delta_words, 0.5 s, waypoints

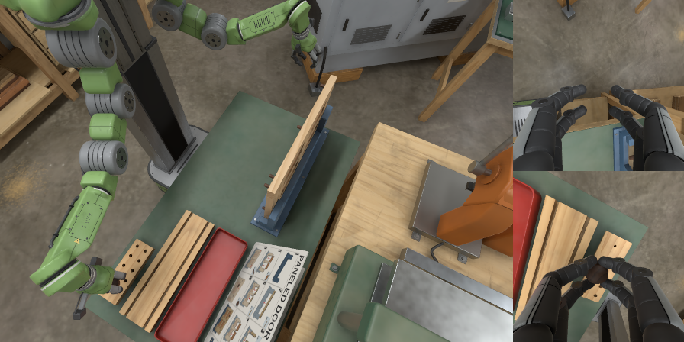R -419 856 30, -2 100 -6, -100 -2 2, 1, tips 20 -9 144, 18 8 144, -18 9 145, -18 -13 145. L 224 802 884, 34 93 10, 82 -25 -51, 35, tips 19 25 146, 18 -26 147, -18 -26 147, -18 25 147. Base. Camera 972, 1 91 42, 100 -1 0

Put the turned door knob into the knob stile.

R right 163 up 33 away 80 tipnear 17 ccw 29 tipleft 5 close 1t498508496i500485493m500485493r500517492 L away 1 tipaway 0 close 1t500500500i500500500m500500500r500499500 B500500500
